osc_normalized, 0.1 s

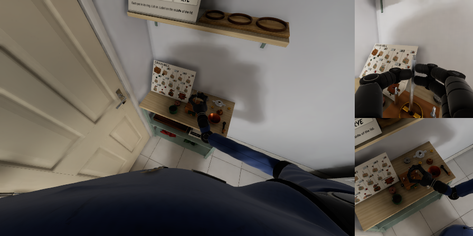R 792 -65 211, 98 22 0, 22 -98 -1, 3, tips 0 -15 158, 15 10 160, -15 10 160. Base. Camera 123 2 930, 51 7 -86, 13 -99 0

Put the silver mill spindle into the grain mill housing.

[-0.001, -0.005, -0.006, 0.003, -0.013, -0.018, 1.00, 0.000, 0.000, 0.000, 0.000, 0.000, 0.000, 0.000, 0.000, 0.000, 0.000, 0.000, 0.000]
